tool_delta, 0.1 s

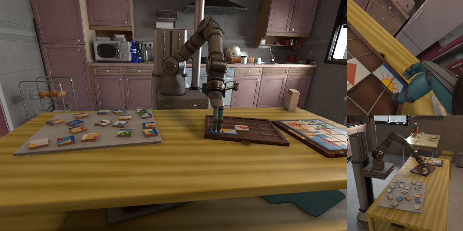R 149 239 580, -1 100 -8, -17 -8 -98, 50, tips 13 8 105, 17 70 105, 3 70 105. Base. Camera 1095, 1 33 94, 100 -2 0

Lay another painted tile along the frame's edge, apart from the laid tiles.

R480507482501500511501t500499500i500501500m500500500 B500500500
